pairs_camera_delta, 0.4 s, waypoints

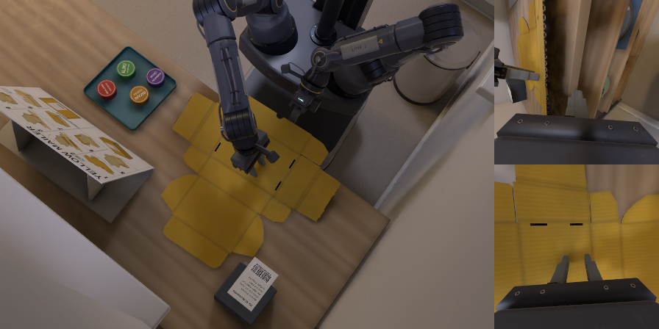R 28 8 1558, 21 47 86, -55 78 -30, 30. L 121 -111 1626, -42 78 46, 35 -33 88, 0. Base. Camera 1513, 5 -32 -95

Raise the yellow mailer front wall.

R: position x=-2 y=+8 z=+26 rotation rx=-0.2 ry=+0.0 rz=+0.5 grip=-1 | L: position x=+0 y=-2 z=-3 rotation rx=+0.9 ry=-1.7 rz=-1.0 | base forward=+0 left=+0 turn_left=+0.0
